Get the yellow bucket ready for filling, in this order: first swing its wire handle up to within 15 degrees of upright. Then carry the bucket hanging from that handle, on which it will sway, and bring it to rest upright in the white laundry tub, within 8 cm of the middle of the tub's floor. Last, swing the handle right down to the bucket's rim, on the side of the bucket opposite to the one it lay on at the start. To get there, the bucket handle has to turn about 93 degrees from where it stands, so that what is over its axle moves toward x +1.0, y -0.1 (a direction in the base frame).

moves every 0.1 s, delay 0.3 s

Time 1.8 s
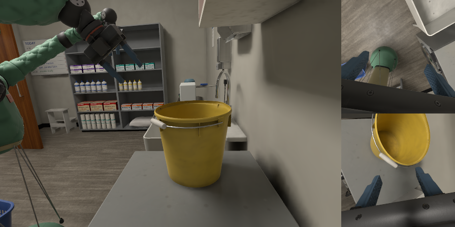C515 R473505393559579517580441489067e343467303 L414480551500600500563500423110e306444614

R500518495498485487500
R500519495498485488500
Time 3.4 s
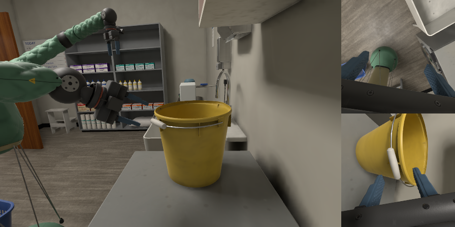C515 R479535390572550548542413527057e333485296 L414480551500600500563500423110e306444614

hold
hold
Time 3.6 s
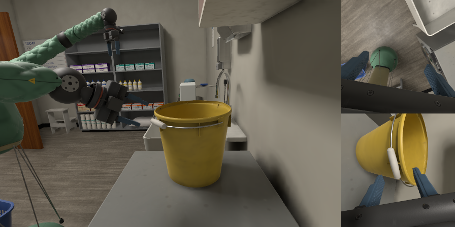C515 R478535390572550548542413527057e333485296 L414480551500600500563500423110e306444614

hold
R498497500
R497496500e505505500
hold
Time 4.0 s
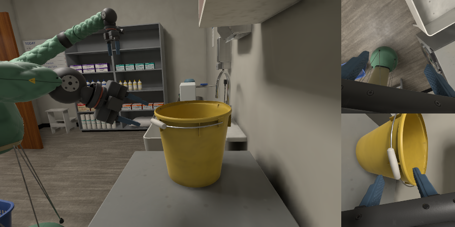C515 R478535390572550548542414527057e333485296 L414480551500600500563500423110e306444614

hold
hold
